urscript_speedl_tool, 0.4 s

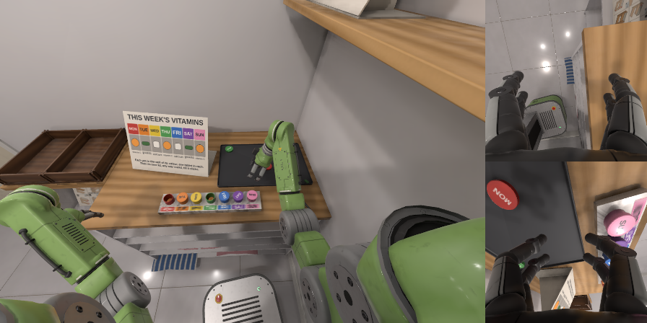R 56 601 459, -32 95 6, -22 -1 -98, 58, tips 18 -37 147, 18 37 147, -18 37 147, -18 -37 147. L -559 590 171, -28 96 3, 10 0 100, 126, tips 18 74 147, 18 -74 147, -18 -74 147, -18 74 147. Base. Camera 697, 0 76 65, 100 0 0

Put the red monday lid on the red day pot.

speedl(in_tool([0.093, -0.186, 0.007, 0.01, 0.07, 0.00]), a=5) # right
rq_move(138) # right
set_thumb([0.000, 0.000, 0.000]) # right
set_index([0.000, 0.000, 0.000]) # right
set_middle([0.000, 0.000, 0.000]) # right
set_ring([0.000, 0.000, 0.000]) # right
speedl(in_tool([0.000, -0.001, -0.001, 0.00, 0.00, 0.00]), a=5) # left
rq_move(0) # left
set_thumb([0.000, 0.000, 0.000]) # left
set_index([0.000, 0.000, 0.000]) # left
set_middle([0.000, 0.000, 0.000]) # left
set_ring([0.000, 0.000, 0.000]) # left
set_base([0.000, 0.000, 0.000])
